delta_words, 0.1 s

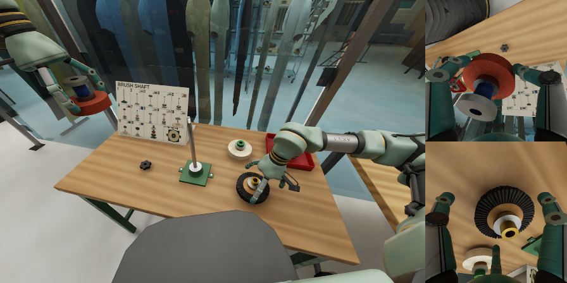R 188 498 291, -14 99 0, -99 -14 5, 142, tips 0 -84 145, 73 42 145, -73 42 146. L -365 185 367, 24 97 -1, -97 24 5, 90, tips 0 40 146, 54 -26 147, -53 -26 147. Base. Head -7 43. Camera 554, 0 69 73, 100 0 0

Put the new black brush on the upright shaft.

R down 9i500500500m500500500 L up 1 tipaway 0 close 16t500498500i464505496m536505496 B500500500
